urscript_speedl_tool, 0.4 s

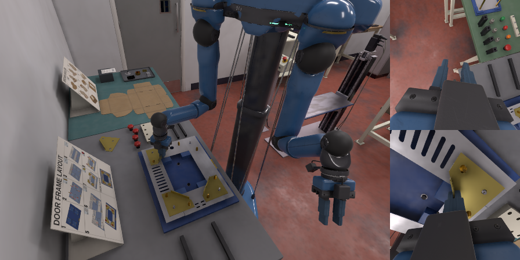R -147 799 749, 0 100 0, -93 0 36, 2. L 412 576 295, -1 81 -58, -100 0 1, 30. Base. Camera 861, 2 64 77, 100 -3 0

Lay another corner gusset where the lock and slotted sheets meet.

speedl(in_tool([0.000, 0.000, 0.023, 0.00, 0.00, 0.00]), a=5) # right
rq_move(255) # right
speedl(in_tool([0.000, 0.000, 0.000, 0.00, 0.00, 0.00]), a=5) # left
rq_move(172) # left
set_base([0.000, 0.000, 0.000])
